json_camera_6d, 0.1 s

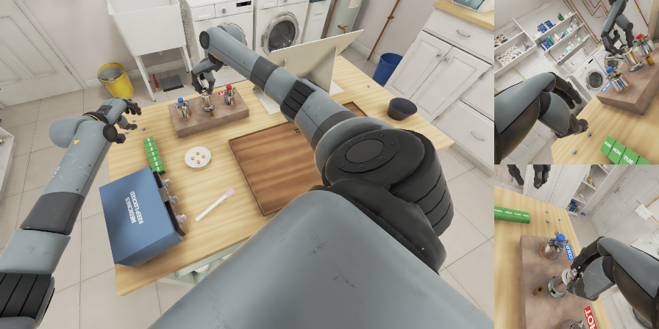R -166 -294 786, -1 56 83, -95 -27 16, 20, tips 16 28 123, 25 65 124, 6 65 124, -13 40 61. L -389 -158 687, 4 10 99, -8 99 -10, 32, tips 17 -23 124, 26 -71 125, 6 -71 124, -15 -71 121. Base. Head -40 57. Camera 635, 0 -55 -83
{"right": {"position": [-0.166, -0.294, 0.786], "rotation": [-0.311, 0.783, -0.538, -0.950, -0.265, 0.163], "gripper": 0.020, "thumb": [0.016, 0.028, 0.123], "index": [0.025, 0.065, 0.124], "middle": [0.006, 0.065, 0.124], "ring": [-0.013, 0.040, 0.061]}, "left": {"position": [-0.389, -0.158, 0.687], "rotation": [0.996, 0.078, -0.047, -0.083, 0.992, -0.097], "gripper": 0.032, "thumb": [0.017, -0.023, 0.124], "index": [0.026, -0.071, 0.125], "middle": [0.006, -0.071, 0.124], "ring": [-0.015, -0.071, 0.121]}, "base": [0.000, 0.000, 0.000], "head": [-0.703, 0.987]}

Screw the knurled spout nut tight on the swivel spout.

{"right": {"position": [-0.166, -0.294, 0.785], "rotation": [-0.327, 0.783, -0.528, -0.945, -0.280, 0.170], "gripper": 0.006, "thumb": [0.020, 0.059, 0.111], "index": [0.024, 0.049, 0.119], "middle": [0.006, 0.050, 0.118], "ring": [-0.013, 0.040, 0.058]}, "left": {"position": [-0.389, -0.157, 0.687], "rotation": [0.996, 0.078, -0.047, -0.083, 0.992, -0.097], "gripper": 0.032, "thumb": [0.017, -0.022, 0.124], "index": [0.026, -0.071, 0.125], "middle": [0.006, -0.070, 0.125], "ring": [-0.015, -0.071, 0.121]}, "base": [0.000, 0.000, 0.000], "head": [-0.703, 0.987]}
